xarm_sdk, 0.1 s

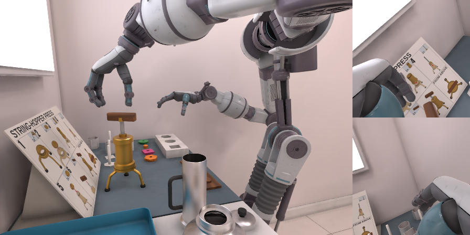R 472 -79 1030, 38 76 -52, 92 -25 30, 119, tips 21 -14 152, 30 130 154, 6 130 155. L 578 378 1120, 0 0 -100, -100 -4 0, 70, tips 21 -3 153, 30 -93 154, 6 -94 154. Base. Camera 262 1010 1192, 16 -97 -19, -99 -17 -1
right.set_servo_cartesian([471.7, -79.0, 1030.2, 150.0, -52.8, 99.7])
right.set_gripper_position(850)
right.move_thumb(21.3, -13.6, 151.9)
right.move_index(29.9, 129.6, 153.6)
right.move_middle(5.8, 130.3, 154.5)
left.set_servo_cartesian([578.2, 377.9, 1119.7, -179.8, 0.1, -87.5])
left.set_gripper_position(501)
left.move_thumb(21.1, -3.3, 153.1)
left.move_index(30.0, -93.4, 154.5)
left.move_middle(5.9, -94.3, 154.4)
base.move(0.0, 0.0, 0.0)

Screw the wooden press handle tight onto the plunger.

right.set_servo_cartesian([472.5, -79.0, 1029.8, 150.1, -52.7, 99.6])
right.move_thumb(21.2, -13.5, 151.9)
right.move_index(30.0, 129.5, 153.6)
right.move_middle(5.7, 130.2, 154.5)
left.set_servo_cartesian([559.6, 377.3, 1120.7, -180.2, 0.0, -87.5])
left.set_gripper_position(410)
left.move_thumb(21.1, -7.3, 153.1)
left.move_index(30.0, -91.4, 154.5)
left.move_middle(5.9, -92.3, 154.4)
base.move(-0.1, 0.0, 0.0)
